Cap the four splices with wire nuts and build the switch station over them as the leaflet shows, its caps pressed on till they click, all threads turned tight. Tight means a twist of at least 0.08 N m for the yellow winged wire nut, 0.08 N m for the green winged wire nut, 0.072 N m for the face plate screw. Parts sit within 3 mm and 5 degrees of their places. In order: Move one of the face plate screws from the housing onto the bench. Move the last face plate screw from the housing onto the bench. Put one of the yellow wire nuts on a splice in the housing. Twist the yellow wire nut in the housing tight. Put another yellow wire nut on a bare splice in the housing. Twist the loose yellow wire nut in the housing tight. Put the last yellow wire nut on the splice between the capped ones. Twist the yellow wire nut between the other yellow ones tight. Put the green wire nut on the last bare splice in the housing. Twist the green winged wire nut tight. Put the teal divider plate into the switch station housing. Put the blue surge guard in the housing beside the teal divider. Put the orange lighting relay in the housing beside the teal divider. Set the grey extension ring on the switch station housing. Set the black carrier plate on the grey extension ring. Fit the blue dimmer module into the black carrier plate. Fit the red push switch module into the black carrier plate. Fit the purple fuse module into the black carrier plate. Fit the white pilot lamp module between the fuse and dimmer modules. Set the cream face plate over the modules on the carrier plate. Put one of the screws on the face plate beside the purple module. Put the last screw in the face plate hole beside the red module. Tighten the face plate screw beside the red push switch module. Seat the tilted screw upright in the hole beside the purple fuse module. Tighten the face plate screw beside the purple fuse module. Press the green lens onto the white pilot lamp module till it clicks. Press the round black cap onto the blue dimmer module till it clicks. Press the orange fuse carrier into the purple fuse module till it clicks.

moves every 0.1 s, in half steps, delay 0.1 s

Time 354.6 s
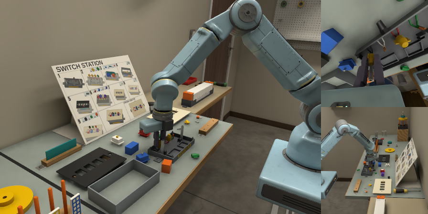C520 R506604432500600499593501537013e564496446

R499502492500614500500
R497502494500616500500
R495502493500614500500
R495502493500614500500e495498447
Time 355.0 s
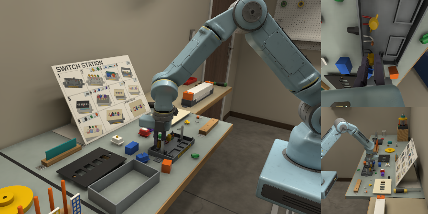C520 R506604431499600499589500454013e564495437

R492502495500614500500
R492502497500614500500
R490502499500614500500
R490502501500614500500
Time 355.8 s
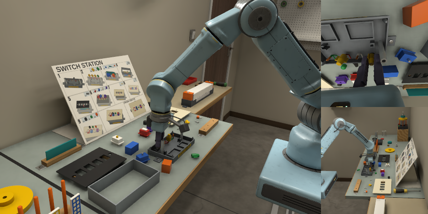C520 R504604430499600499442499418013e563497418

R493500507500614500500e493520449
R495500510500614500500
R497500510500616500500
R499500510498614500500
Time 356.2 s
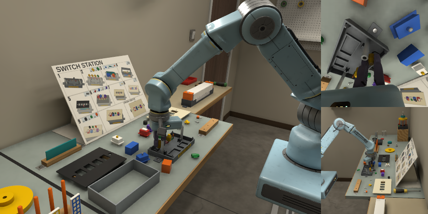C520 R503604431499600499400499491013e562501407

R499500508498612500500
R501500508500614498500
R503500508500614498500
R505500507500614500500
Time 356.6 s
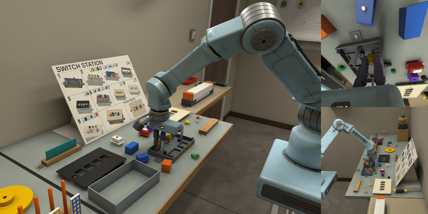C520 R503604432500600499428501569013e561506398

R506500505500612500500
R506500503500606500500
R504500502500590500500
R502500500500554500500
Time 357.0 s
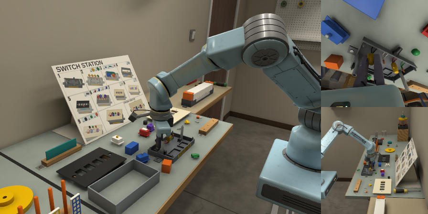C520 R504604433499600499499501600013e560513389

hold
R500500500500502500500
hold
R500500500500500500505
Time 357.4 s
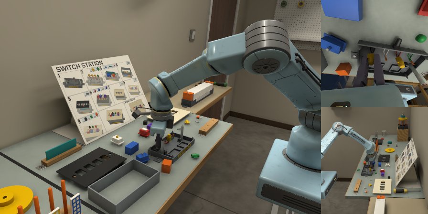C520 R505604433500600499515501599013e560514388

R500498502
R500494504500492500500
R498484504500460500500
R496476502500426500500e509466529
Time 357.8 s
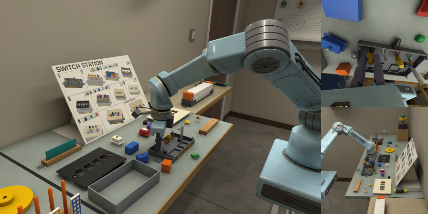C520 R505603434500600499510501600018e560512390

R494480499500400500500
R492494497500390500500
R490500497500386502500
R493500493502384502500
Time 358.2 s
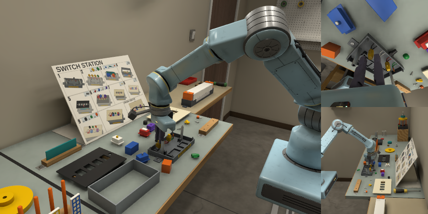C520 R503600433500600499440501580018e562504399

R495500491502384500500
R497500492500386500500
R499500492500386500500
R501500490500386500500
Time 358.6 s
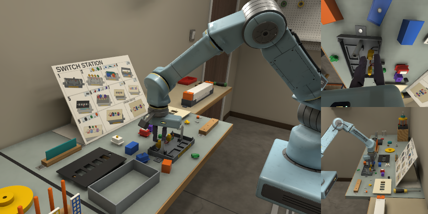C520 R502600432499600499400499505018e563499409

R503500490502384500500
R505500494502386502500
R507500495500386500500e506488537
R507500495500386500500
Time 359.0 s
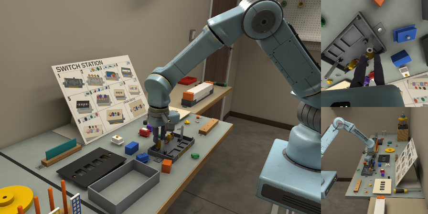C520 R503600430499600499431499427018e564496418

R509500495500386500500
R510500499500386500500
R510500501502386500500
R508500503502386502500
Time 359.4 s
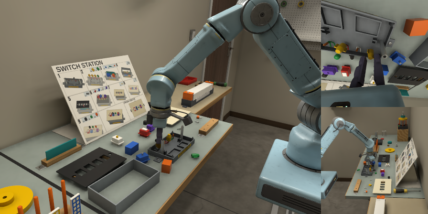C520 R505600429500600499511499401018e565494427

R508500503500384500500
R507502507500384500500
R507502507500388500500
R505500509500386500500
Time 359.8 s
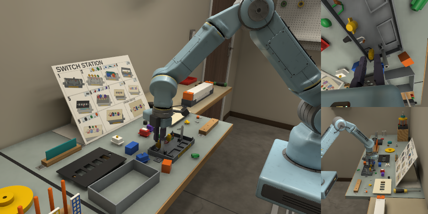C520 R506600430499600499583500444018e566493437

R501500510500384500500
R499500510500386500500e500504538
R499500508500386500500
R497500508500386500500
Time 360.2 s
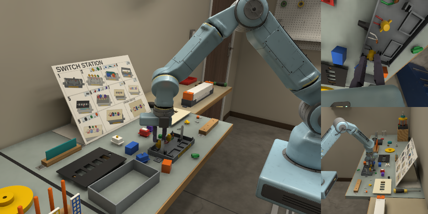C520 R506600432500600499597500526018e566494446

R495502508500386500500
R493502505500388500500
R494504503500396500500
R494506503500408500500
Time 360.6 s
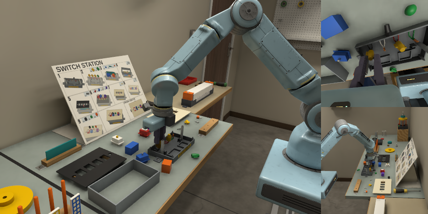C520 R505600433500600500545501589018e566497455

R496516502500442500500
R498522500500478500494
R498516498
R500506496500506500500
